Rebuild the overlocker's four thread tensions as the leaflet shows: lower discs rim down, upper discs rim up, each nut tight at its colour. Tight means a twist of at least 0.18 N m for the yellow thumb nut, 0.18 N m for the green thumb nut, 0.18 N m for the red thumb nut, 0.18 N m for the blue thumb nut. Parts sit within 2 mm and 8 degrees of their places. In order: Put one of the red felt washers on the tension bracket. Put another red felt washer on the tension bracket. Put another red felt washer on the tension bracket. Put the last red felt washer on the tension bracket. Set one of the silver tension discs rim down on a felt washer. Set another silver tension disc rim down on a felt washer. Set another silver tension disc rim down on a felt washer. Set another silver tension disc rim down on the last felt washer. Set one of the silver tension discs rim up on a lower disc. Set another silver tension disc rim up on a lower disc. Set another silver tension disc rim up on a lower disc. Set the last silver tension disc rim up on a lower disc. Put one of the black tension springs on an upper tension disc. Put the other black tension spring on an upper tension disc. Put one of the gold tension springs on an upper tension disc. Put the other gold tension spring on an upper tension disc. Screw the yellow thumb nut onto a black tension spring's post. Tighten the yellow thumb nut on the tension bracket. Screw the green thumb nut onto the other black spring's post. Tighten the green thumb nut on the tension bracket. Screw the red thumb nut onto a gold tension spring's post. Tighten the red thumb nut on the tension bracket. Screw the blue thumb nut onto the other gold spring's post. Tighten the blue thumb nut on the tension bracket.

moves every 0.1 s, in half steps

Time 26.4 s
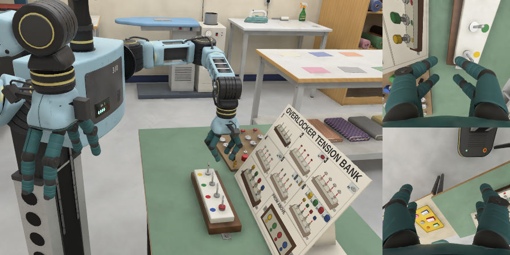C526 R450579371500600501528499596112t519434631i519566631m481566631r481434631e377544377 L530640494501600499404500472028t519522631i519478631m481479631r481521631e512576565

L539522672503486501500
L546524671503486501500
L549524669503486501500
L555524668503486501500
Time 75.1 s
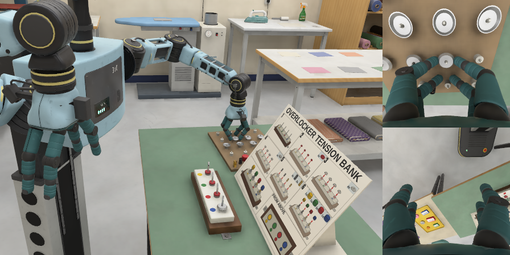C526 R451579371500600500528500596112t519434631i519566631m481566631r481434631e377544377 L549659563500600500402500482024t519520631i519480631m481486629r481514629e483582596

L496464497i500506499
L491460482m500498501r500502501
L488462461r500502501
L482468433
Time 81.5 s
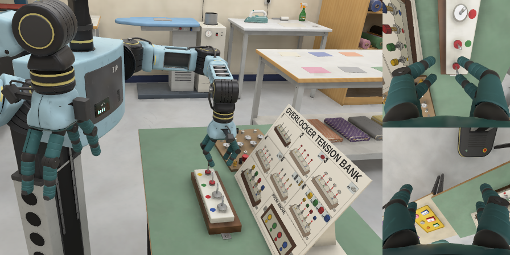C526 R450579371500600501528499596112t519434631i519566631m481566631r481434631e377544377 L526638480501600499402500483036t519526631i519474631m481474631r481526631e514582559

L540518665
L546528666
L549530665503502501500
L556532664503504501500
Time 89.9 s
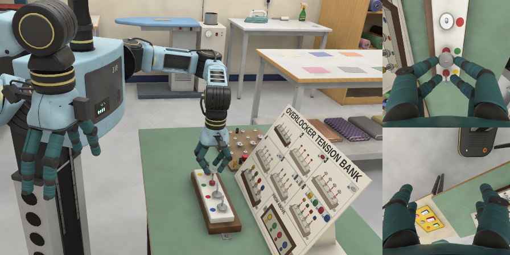C526 R450579371500600500528500596112t519434631i519566631m481566631r481434631e377544377 L520641475500600500402500482024t518520631i519480631m481485630r481515630e516584551

L499514503
L499514503
L499516503
L499522503
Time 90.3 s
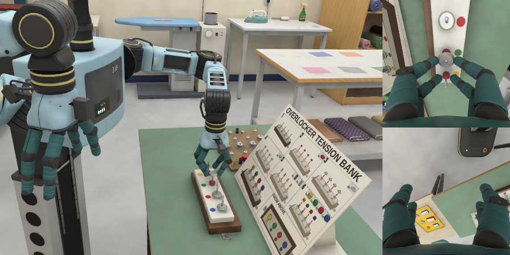C526 R450579371500600500528500596112t519434631i519566631m481566631r481434631e377544377 L520644475500600500402500482024t518520631i519480631m481485630r481515630e516585551

L497526504
L496530502
L498530501
L499526503
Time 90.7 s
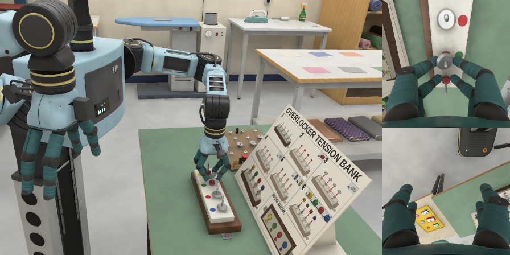C526 R450579371500600500528500596112t519434631i519566631m481566631r481434631e377544377 L520649475500600500402500482019t518518631i519483630m481485630r481515630e516587551

L499518503t500507500i500493500m500490501r500509501
Lt500509500i500490501m500489501r500511501
Lm500490501r500510501
hold
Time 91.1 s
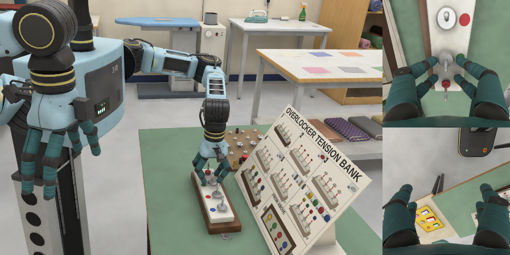C526 R450579371500600500528500596112t519434631i519566631m481566631r481434631e377544377 L520651475500600500402500482031t518524631i519477631m481477630r481522631e516588551

hold
hold
L501486506
L503470516
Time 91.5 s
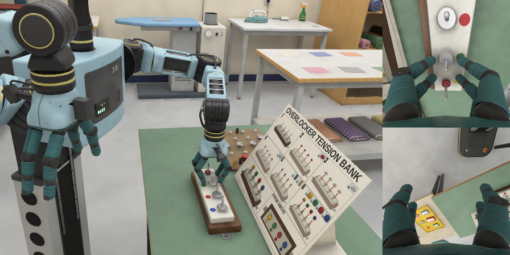C526 R450579371500600500528500596112t519434631i519566631m481566631r481434631e377544377 L520650475500600500402500482036t518526631i519474631m481474631r481526631e516588551

L510450531
L517436550
L528434578
L540442603501498502500
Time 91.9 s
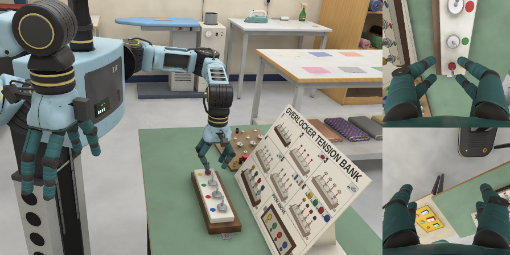C526 R450579371500600501528499596112t519434631i519566631m481566631r481434631e377544377 L523642481500600500402500482036t518526631i519474631m481474631r481526631e514584558

L555466631
L567494650
L574516662500496500500
L579528666
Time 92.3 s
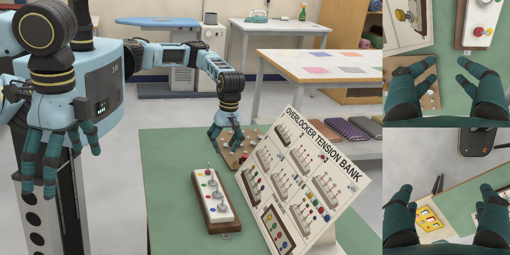C526 R450579371500600501528499596112t519434631i519566631m481566631r481434631e377544377 L534640506500600499402500481036t518526631i519474631m481474631r481526631e506582575

L583532666502496499500e435494582
L587534665e445494561
L591534660e457494545
L595534659502496499500
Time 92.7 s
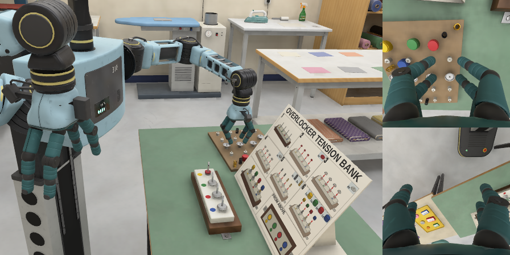C526 R450579371500600500528500596112t519434631i519566631m481566631r481434631e377544377 L546644528499600499402499479036t518526631i519474631m481474631r481526631e497581586

L599534657
L601532653
L600530645
L596530632501498497500
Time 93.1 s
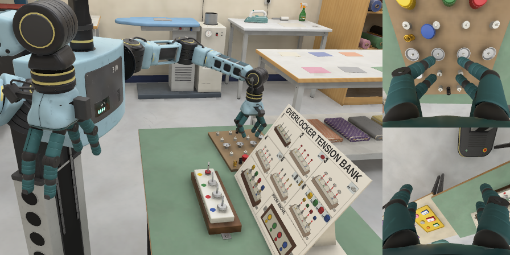C526 R451579371500600500528500596112t519434631i519566631m481566631r481434631e377544377 L563650555499600499403498478036t518526631i519474631m481474631r481526631e495582588

L584526611
L569520589
L549516561
L531514538
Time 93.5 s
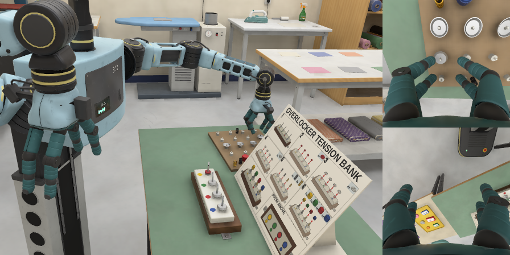C526 R451579371500600500528500596112t519434631i519566631m481566631r481434631e377544377 L574654569499600499403499477036t518526631i519474631m481474631r481526631e500584583

L518510518
hold
hold
hold
L498498501
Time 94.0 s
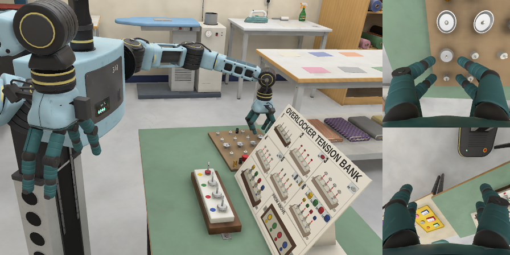C526 R451579371500600500528500596112t519434631i519566631m481566631r481434631e377544377 L575655570500600499403500477036t518526631i519474631m481474631r481526631e501585581

hold
hold
hold
L497498499
L496498497
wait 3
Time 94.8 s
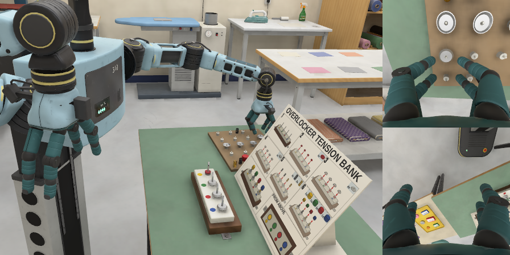C526 R451579371500600500528500596112t519434631i519566631m481566631r481434631e377544377 L575655570500600500403500477036t518526631i519474631m481474631r481526631e501585581

L500508500
L500516500500498500500
L500524500
L498526501t500496500i500505500m500504500r500495500
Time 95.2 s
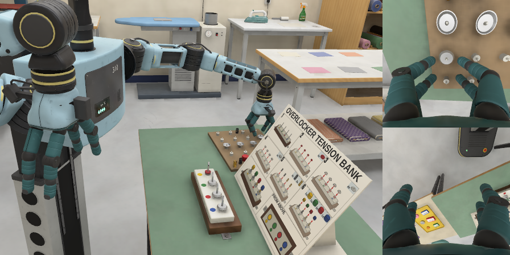C526 R451579371500600500528500596112t519434631i519566631m481566631r481434631e377544377 L576657570500600500403500477036t518526631i519474631m481474631r481526631e501586580

L498522501502500499500
L497514499t500496500i500505500m500504500
L497508499t500496500i500505500m500504500r500496500
Lt500496500m500504500r500496500
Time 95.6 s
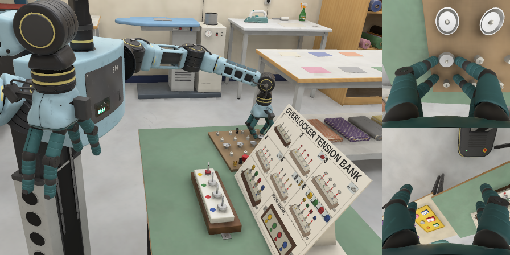C526 R450579371500600500528500596112t519434631i519566631m481566631r481434631e377544377 L576659570500600500403500476026t518521631i519479631m481479631r481521631e502586580

Lt500499500i500502500m500501500r500499500
Lt500497499i500508498m500505499r500495499
Lt500496499i500510497m500506498r500494498
Lt500495499i500511497m500507498r500493498
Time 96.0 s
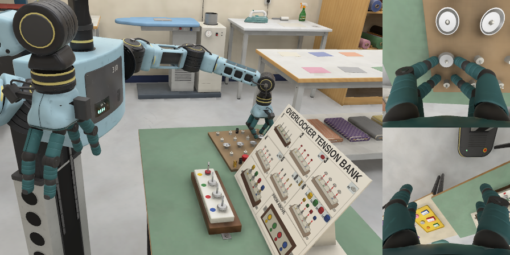C526 R450579371500600500528500596112t519434631i519566631m481566631r481434631e377544377 L576659570500600500403500476025t518520631i519480631m481483630r481517630e502587580

hold
Lm500503499r500497499
L497500499i500509498m500501500
L497494499t500496499i500508498m500499500r500501500
L497486499i500507498m500498501
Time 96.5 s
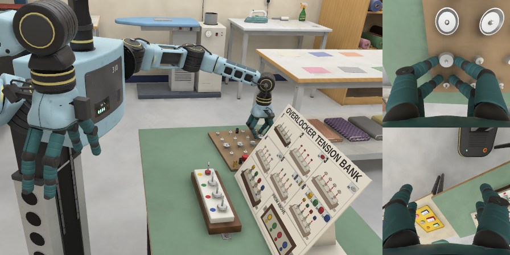C526 R451579371500600500528500596112t519434631i519566631m481566631r481434631e377544377 L575659570500600500403500477024t518520631i519480631m481487629r481512629e502587580

L498474501t500497499r500502501
L497464499t500498499i500505499m500497501r500503501
L488460488
L478462473
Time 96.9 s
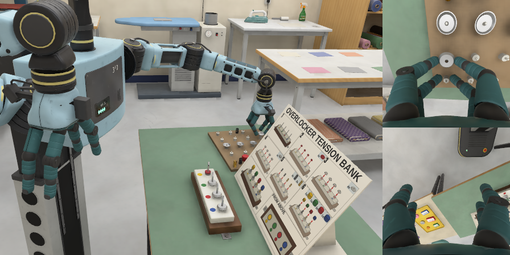C526 R451579371500600500528500596112t519434631i519566631m481566631r481434631e377544377 L575655570500600500403500477024t518521631i519480631m481484630r481515629e501585581

L463468455
L452472436
L433476410498502501500e477482526
L416476389
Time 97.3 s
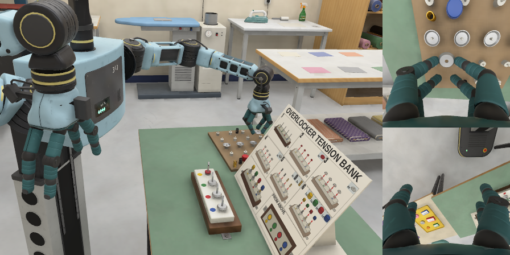C526 R451579371500600500528500596112t519434631i519566631m481566631r481434631e377544377 L569650561501600501403501477024t518521631i519480631m481484630r481515630e497583585

L401478370
L395476362499504503500
L392476356
L392476356
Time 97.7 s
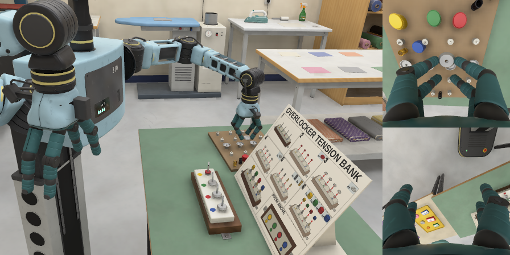C526 R450579371500600500528500596112t519434631i519566631m481566631r481434631e377544377 L554647540501600501402501478024t518521631i519480631m481484630r481515630e495581587

L391476355499504503500
L389476355
L389474355498504501500e545500450
L391476359e551502438
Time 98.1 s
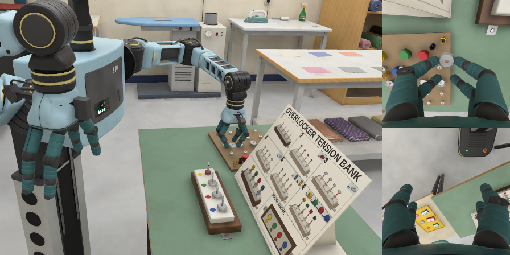C526 R451579371500600500528500596112t519434631i519566631m481566631r481434631e377544377 L538643517501600501402501480024t518521631i519480631m481484630r481515630e500582583

L399476366e554502428
L407480378499502503500e554502422
L423482397
L437486419
